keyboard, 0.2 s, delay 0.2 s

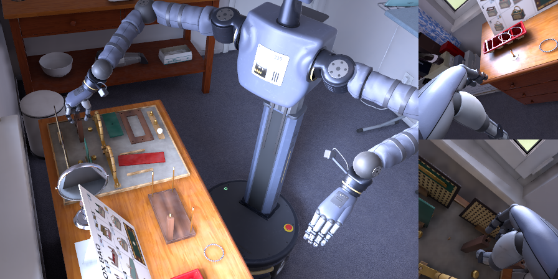R -395 1081 1276, 0 100 0, -92 0 -38, 21, tips 15 22 124, 15 72 126, 7 44 74, -10 40 66, -21 39 60. L 408 979 758, 0 100 0, 73 0 68, 96, tips 15 12 123, 21 -106 124, 4 -106 125, -13 -107 122, -28 -104 102. Base. Camera 1202, 6 67 74, 100 -9 0

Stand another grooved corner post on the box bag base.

R> a1
